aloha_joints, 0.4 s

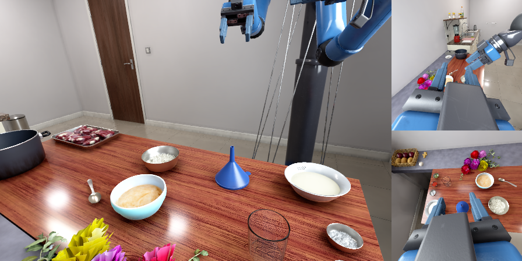R joints -51 48 67 5 -66 -6, 548 387 450, 41 63 -66, 83 -55 0, 60. L joints 67 15 115 87 -95 -66, 436 493 532, 91 -41 -9, -42 -87 -27, 44. Torso joints 803. Camera 835 966 422, -24 -90 -37, -96 28 -6
[1.176, 0.270, 1.999, 1.516, -1.653, -1.153, 0.47, -0.890, 0.830, 1.169, 0.081, -1.156, -0.096, 0.64, 0.803]

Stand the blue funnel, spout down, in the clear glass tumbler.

[1.177, 0.269, 2.000, 1.517, -1.654, -1.152, 0.47, -0.890, 0.829, 1.168, 0.081, -1.154, -0.096, 0.64, 0.759]
